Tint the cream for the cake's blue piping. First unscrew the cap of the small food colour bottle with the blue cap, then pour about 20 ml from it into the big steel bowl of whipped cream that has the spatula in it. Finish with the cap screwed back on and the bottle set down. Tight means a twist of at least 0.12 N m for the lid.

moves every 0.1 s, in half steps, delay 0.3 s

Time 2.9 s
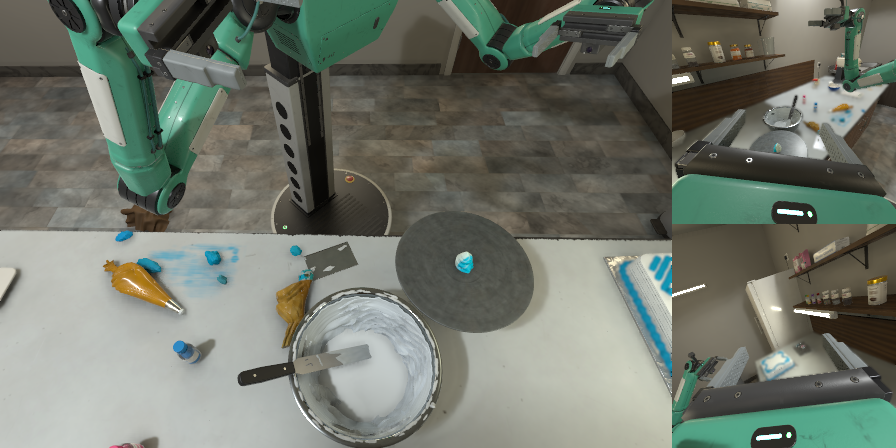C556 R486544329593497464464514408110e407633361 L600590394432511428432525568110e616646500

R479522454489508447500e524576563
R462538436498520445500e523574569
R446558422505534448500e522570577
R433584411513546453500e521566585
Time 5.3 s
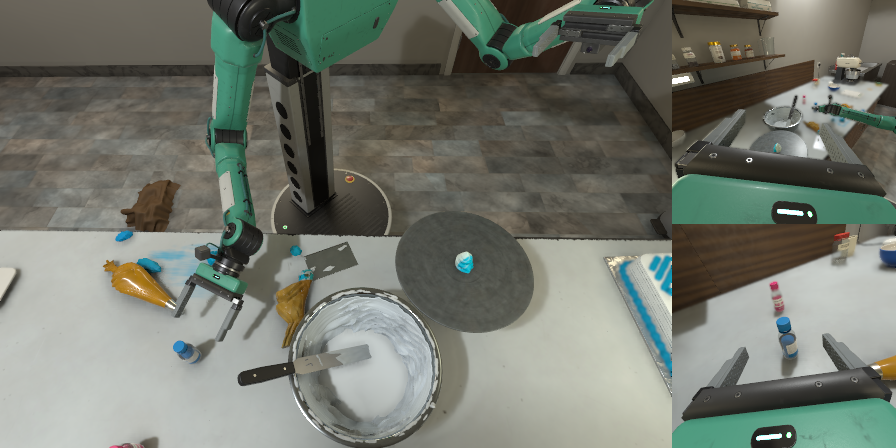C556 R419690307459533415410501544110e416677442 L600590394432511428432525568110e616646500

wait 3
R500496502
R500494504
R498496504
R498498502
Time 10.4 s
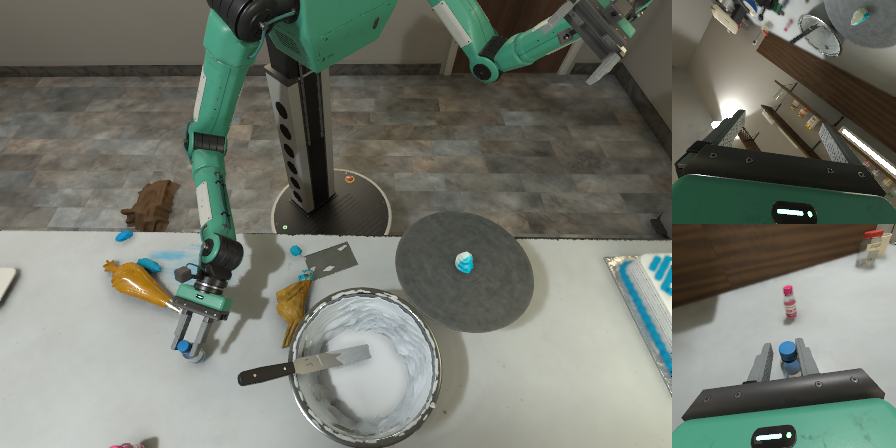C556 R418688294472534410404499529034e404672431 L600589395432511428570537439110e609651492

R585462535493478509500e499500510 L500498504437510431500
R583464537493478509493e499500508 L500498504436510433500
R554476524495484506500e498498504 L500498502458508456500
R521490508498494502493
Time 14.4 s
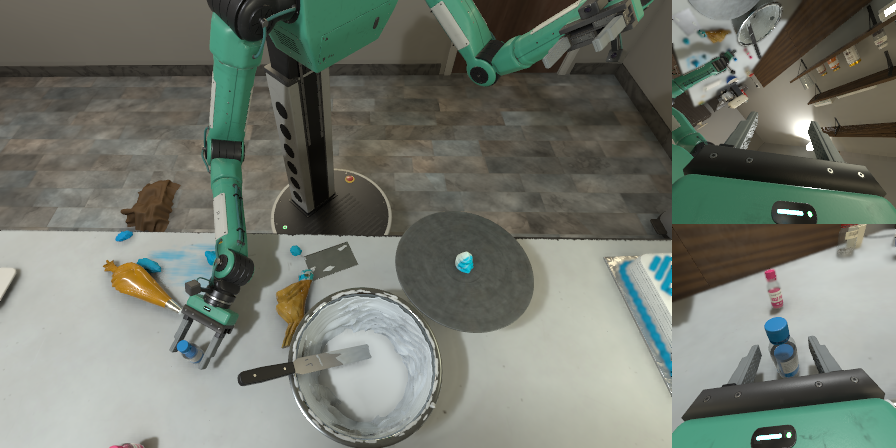C556 R414701292458534416410500544070e416677429 L600589395431511428546430445072e606652489

L498498504500500500493
R500496502500500500493 L498498504500500500493
L500498504500500500493
R500498504500500500493 L500498502500500500496
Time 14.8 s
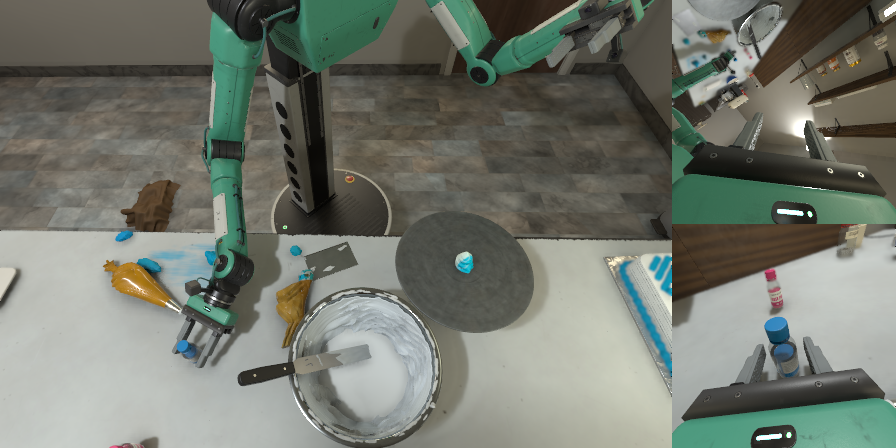C556 R414701292458534416410500544056e416677429 L600589394432511428546430445058e606652489

hold
R500498502500500500493 L500498504
hold
R500498502498500500493
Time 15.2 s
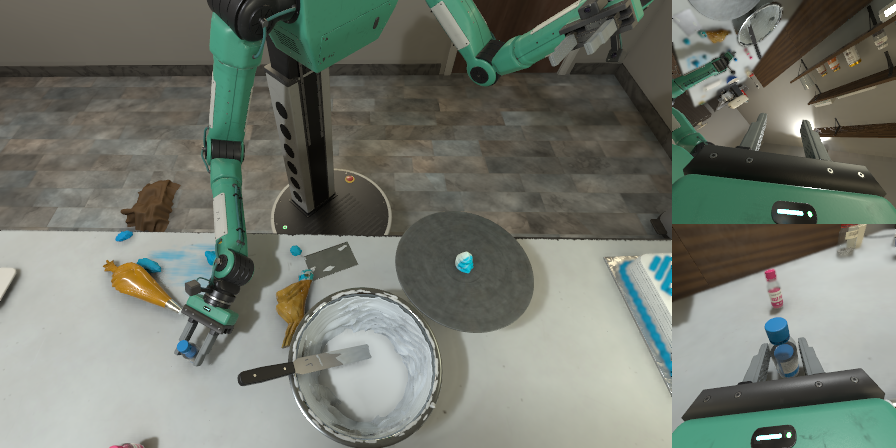C556 R414701293458534416410500544042e416677429 L600589394432512428546430445050e606652489

hold
R500498502500500500500
hold
R500498502500500500493
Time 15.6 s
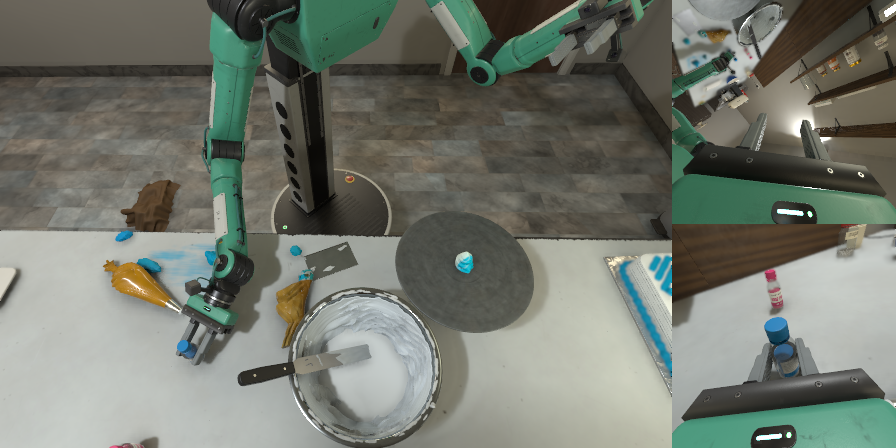C556 R414701292458534416410501544033e416677429 L600589395432512428546430445050e606652489

R500498502500500500504
hold
hold
hold
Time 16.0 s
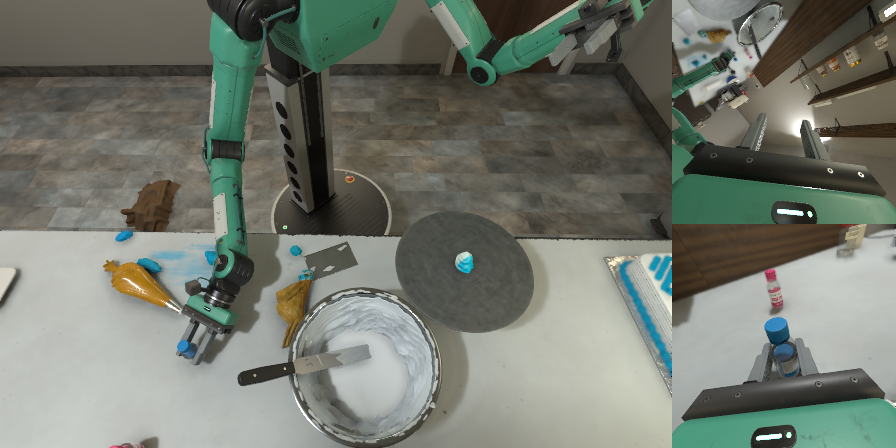C556 R414701292458534416410500544033e416677429 L600589395432512428546430445050e606652489

R502488502500496500500 L494502499498500496500
R506476503500492500500 L485506492497500490500
R512456503500486500500e467486505 L471510487498502484500
R519440506498480500500 L462516480496504478500
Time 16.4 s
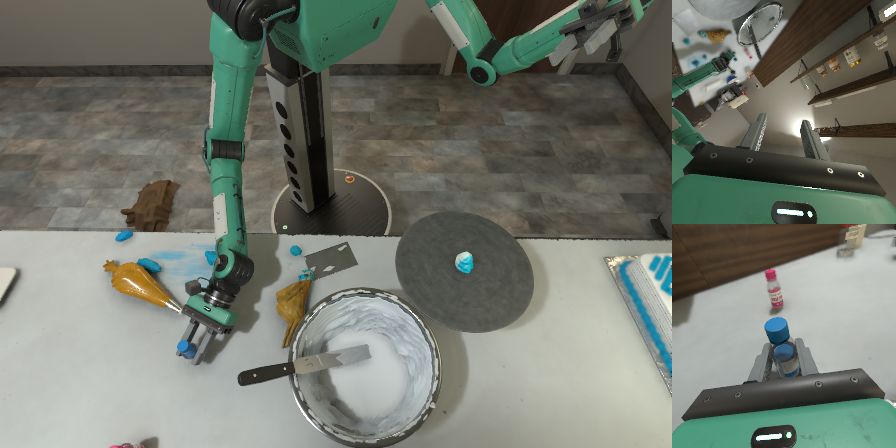C556 R414701293459534416410500544033e416677429 L600589395432512428546430445050e606652489

R533434511498476502500 L453522473495504471500
R546436519498474504500 L445524470493504467500
R562444524495476508500 L443526468494506465500
R573452530493476509500 L445526468494506465500
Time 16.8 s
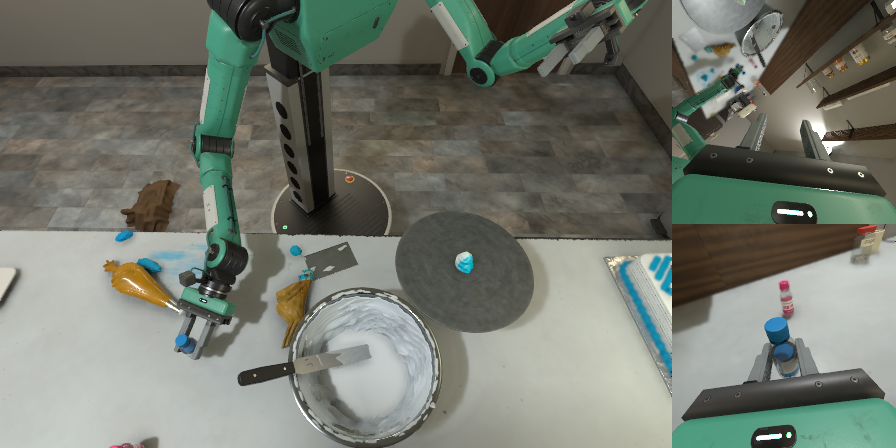C556 R417691293469534411406500533033e409674431 L593593390432519429535423446050e606652487

R581460532493476509500e491496513 L445526468496508465500
R583462535493478509500e495498512 L445526470496508465500
R585462537493478509500e497498506 L445526468495510467500
R585464537495478510500e494496501 L445526468495510467500
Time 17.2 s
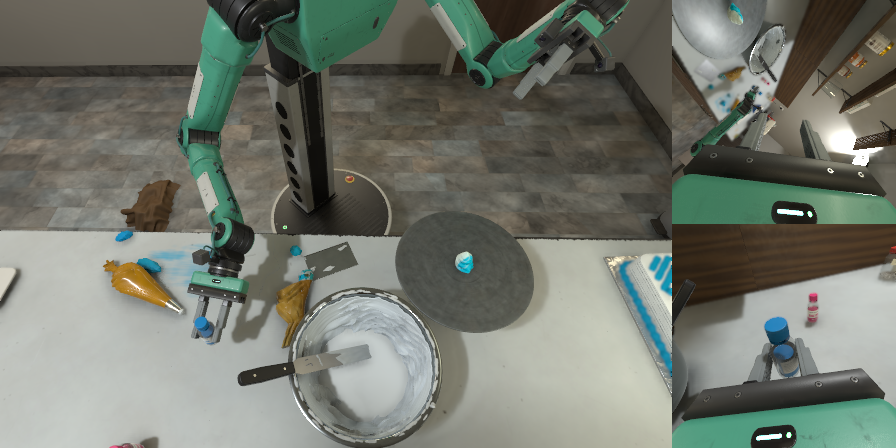C556 R431680298484530406401495516033e400669433 L581599383436533431511415449050e605650483

R583464537495476510500e494496497 L445524470495512467500
R583464537493476509500e495496491 L445524470497512468500
R585464537493478509500 L445524468497514468500
R585464537493478509500 L445526470497514468500
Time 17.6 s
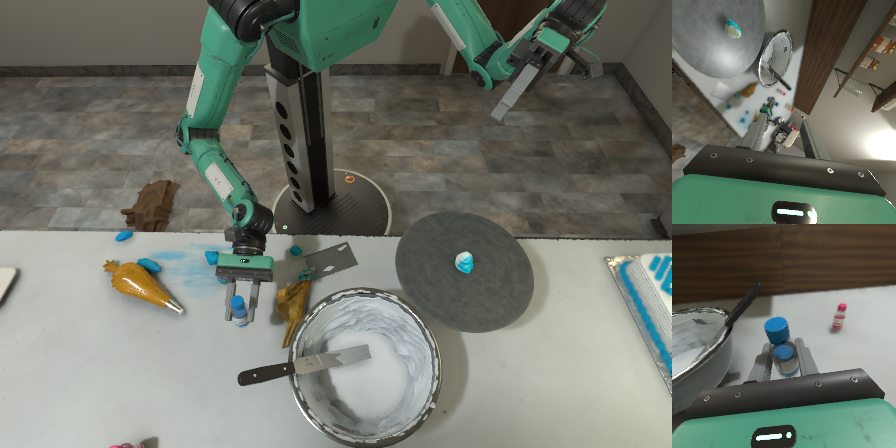C556 R450673306497525403401488500033e399669435 L568605375441547434485413452050e604647477

R585464537493476509500 L445526470497516468500
R585464537493476509500 L445524470499516470500e484476456
R585464537493478509500e505500468 L445524470499516470500e481474454
R585464537495478510500e507502467 L447524470499518470500e480470456
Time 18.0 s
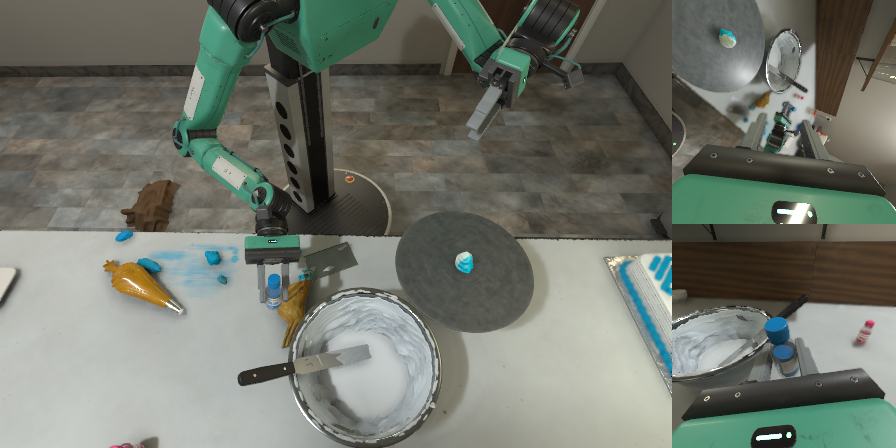C556 R468665313512521403403481484033e397668433 L556611368447559439460419457050e603642469

R584464539495476510500 L447524470499520470500
R584464539493476509500 L445524470501520470500
R582464539493478509500 L445524470501520472500
R582464539493478509500 L447524470501520472500
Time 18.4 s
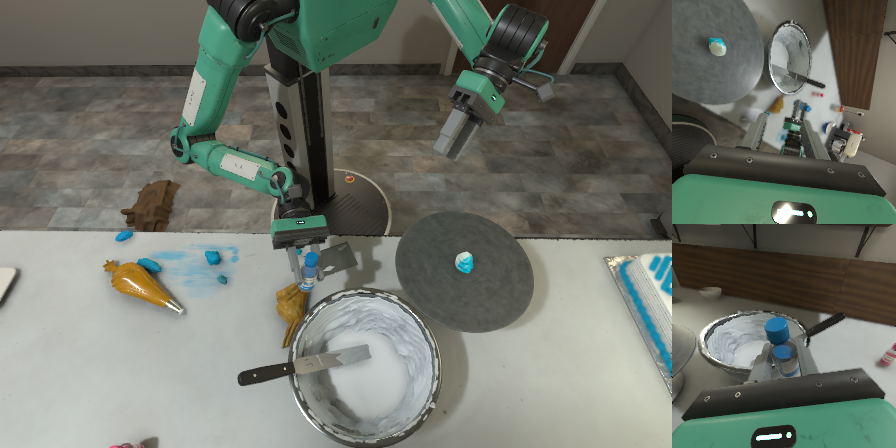C556 R486658320527518405409473469033e398668427 L544617360455570445437431464050e599636460

R575468536495480508500e523502452 L447524470503520472500
R563472531495482508500e522502460 L445522470503522472500
R546480523497486506500 L445522470503522474500
R529486515498492504500 L447522472504522476500
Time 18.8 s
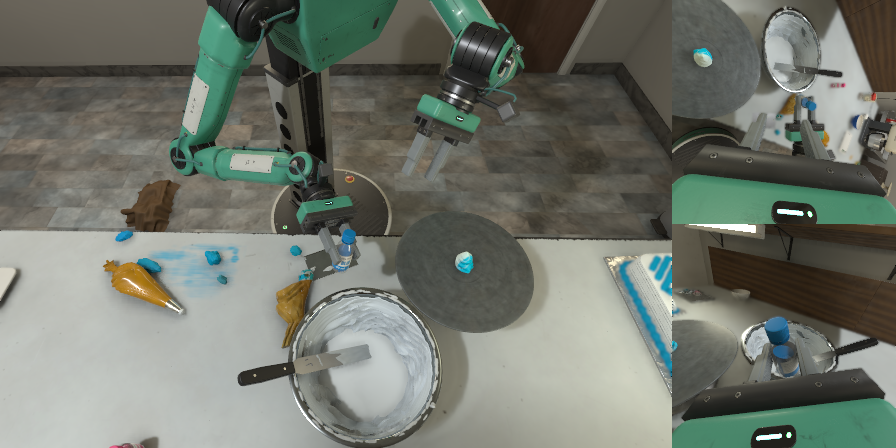C556 R504651328540516410417465456033e400668417 L532623353463580452419447475050e594628450

R513492509 L452520475504522478500
R503496506500498500500 L460516478504518480500
L471510485501512486500
L483504494501508492500
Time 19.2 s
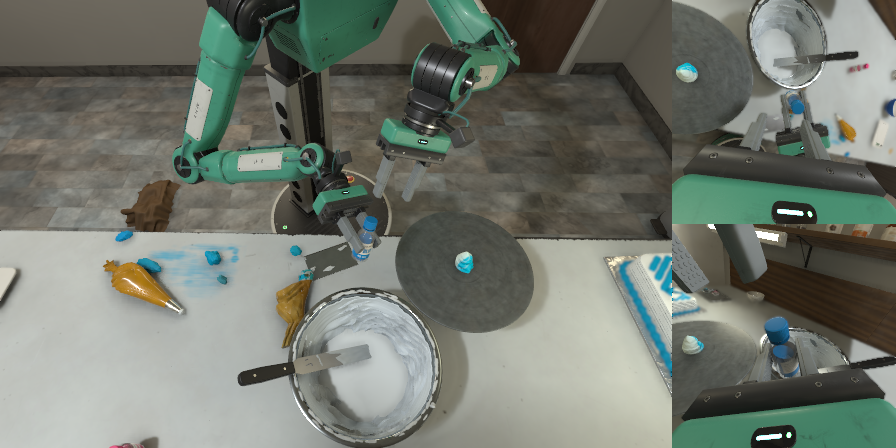C556 R513648332547516413422461451033e404668410 L521628346472588461407465488050e585619440

L492502499500504496500
hold
hold
hold
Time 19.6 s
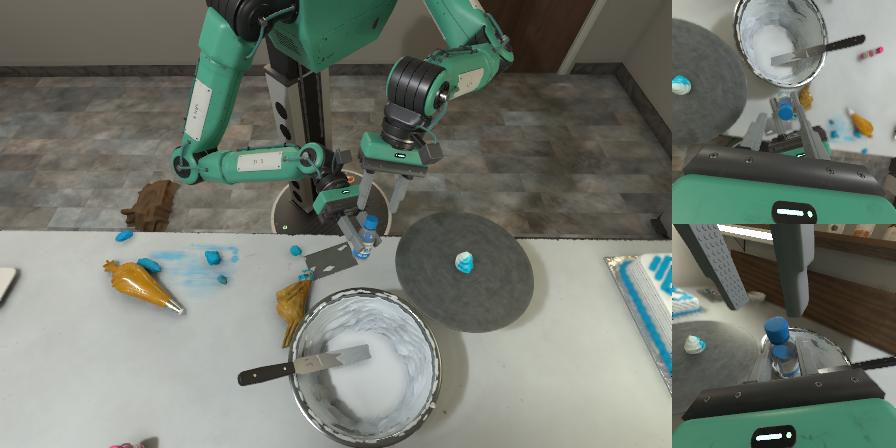C556 R513648332548516414422461450033e404668410 L515631343477591465404474496050e578614434

L498502502
L496510498
L493520491
L491526487
